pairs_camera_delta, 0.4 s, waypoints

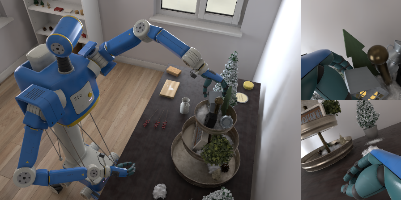R -107 366 1463, 56 -20 81, 80 39 -45, 8, tips 15 35 125, 21 58 126, 4 58 125. L 315 -28 1270, 11 86 50, -99 7 10, 72, tips 15 -3 124, 21 -90 126, 4 -90 125. Base. Camera 1349, 0 -71 -71

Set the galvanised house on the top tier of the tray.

R: position x=+0 y=+0 z=+0 grip=+1 thumb thumb_x=+0 thumb_y=+0 thumb_z=+0 index index_x=+0 index_y=+0 index_z=-1 middle middle_x=+0 middle_y=+0 middle_z=-1 | L: position x=-9 y=-35 z=-18 grip=-1 thumb thumb_x=+0 thumb_y=+0 thumb_z=+0 index index_x=+0 index_y=+0 index_z=+0 middle middle_x=+0 middle_y=+0 middle_z=+0 | base forward=+0 left=+0 turn_left=+0.0
